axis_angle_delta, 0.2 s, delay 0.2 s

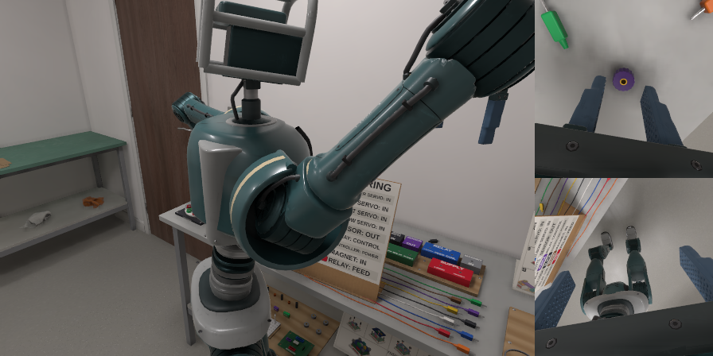R 393 -137 556, 0 0 -100, 0 -100 0, 110. L 52 544 40, 0 0 -100, -57 -82 0, 38. Base. Camera -80 -650 701, 20 91 -37, 98 -21 0

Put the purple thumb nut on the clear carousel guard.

right position: 0.0 0.0 0.0
left position: 0.1 0.1 -2.3; rotation: 0.70 0.35 -0.62 0.1
base: 0.0 0.0 0.0
